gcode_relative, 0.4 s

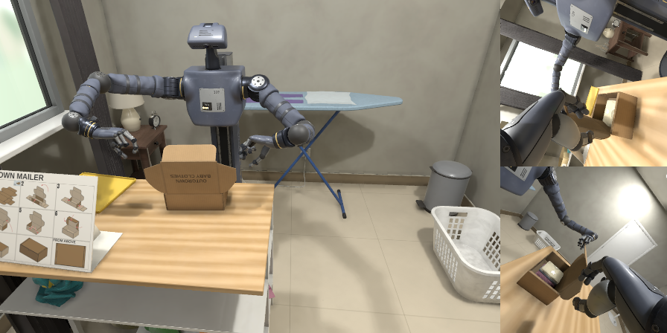R 578 -222 244, 8 47 -88, -15 88 46, 32, tips 15 23 125, 23 70 125, 6 70 125, -10 40 66, -22 39 59. L 542 226 207, 24 -59 -77, 60 71 -37, 31, tips 15 -24 125, 23 -70 126, 6 -70 125, -10 -40 66, -22 -39 59. Base. Camera 1597 385 745, -87 -13 -47, -12 99 -3

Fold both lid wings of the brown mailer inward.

T1 G91 G1 X1.8 Y0.8 Z-10.0 A-0.1 B-10.5 C12.3 S31.9
T2 G91 G1 X6.7 Y-5.3 Z0.0 A0.1 B-8.0 C-6.7 S31.6
